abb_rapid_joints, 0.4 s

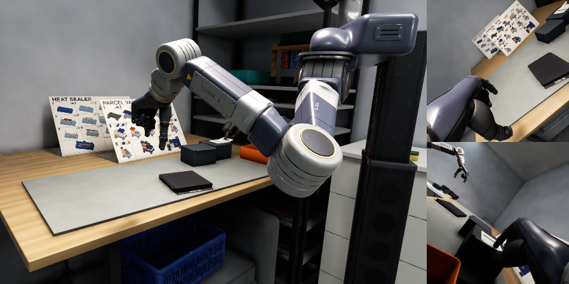R joints 68 53 -47 39 116 -99 -99, 491 -409 92, 35 62 -71, 35 61 71, 0, tips 15 39 125, 16 58 126, 6 44 74, -10 40 66, -22 40 59. L joints 81 67 -61 101 90 -78 -24, 466 329 221, 14 -10 -99, -80 57 -17, 50, tips 15 -2 124, 15 -91 125, 6 -43 74, -10 -40 66, -21 -39 59. Torso joints 623. Base. Camera 95 957 363, 32 -93 -20, -94 -33 4
T_ROB_R: MoveAbsJ [67.6,52.7,-46.6,39.1,116.4,-99.5,-99.0], vmax, fine, tool0;
T_ROB_R: g_MoveTo 0.0;
T_ROB_R: Set_thumb [15.1,39.4,124.7];
T_ROB_R: Set_index [16.4,57.8,126.0];
T_ROB_R: Set_middle [6.2,43.6,74.3];
T_ROB_R: Set_ring [-10.1,39.9,66.5];
T_ROB_R: Set_little [-21.7,39.6,59.4];
T_ROB_L: MoveAbsJ [81.4,66.7,-61.1,101.3,89.5,-78.0,-23.9], vmax, fine, tool0;
T_ROB_L: g_MoveTo 49.9;
T_ROB_L: Set_thumb [15.1,-2.4,124.3];
T_ROB_L: Set_index [14.7,-91.4,125.4];
T_ROB_L: Set_middle [6.1,-43.3,74.0];
T_ROB_L: Set_ring [-9.8,-40.3,65.7];
T_ROB_L: Set_little [-21.3,-38.7,59.2];
Set_torso [623.4];
Set_base [0.0,0.0,0.0];

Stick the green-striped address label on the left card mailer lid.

T_ROB_R: MoveAbsJ [67.5,52.6,-46.6,39.0,116.3,-99.4,-99.1], vmax, fine, tool0;
T_ROB_R: Set_thumb [16.2,49.0,121.3];
T_ROB_R: Set_index [18.6,42.3,120.7];
T_ROB_R: Set_middle [6.2,43.5,71.3];
T_ROB_R: Set_ring [-10.1,39.9,62.4];
T_ROB_R: Set_little [-20.5,39.6,56.0];
T_ROB_L: MoveAbsJ [81.3,66.8,-61.1,101.3,89.5,-78.0,-23.9], vmax, fine, tool0;
T_ROB_L: g_MoveTo 50.1;
T_ROB_L: Set_thumb [15.0,-2.5,124.3];
T_ROB_L: Set_middle [6.1,-43.3,74.1];
T_ROB_L: Set_ring [-9.9,-40.4,65.6];
T_ROB_L: Set_little [-21.0,-38.7,59.2];
Set_base [0.1,-0.1,0.0];
